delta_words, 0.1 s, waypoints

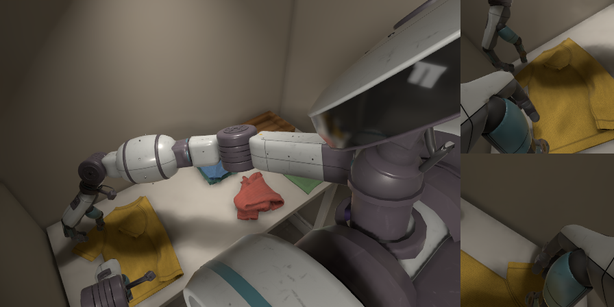R -486 846 529, 6 100 3, -80 6 -60, 33, tips 22 32 153, 30 85 154, 6 86 155. L -327 857 344, 3 100 4, 64 1 -76, 19, tips 21 -31 153, 23 -86 155, 9 -54 93. Base. Camera 1701, -1 68 73, 100 2 0

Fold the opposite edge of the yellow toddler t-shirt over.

R left 22 down 18 near 13 tipnear 2 cw 2 tipleft 4 open 2t500498500i500501500m500499500 L left 17 down 12 near 11 tipnear 1 tipleft 1 close 1t500500500i500500500m500499500 B500500500
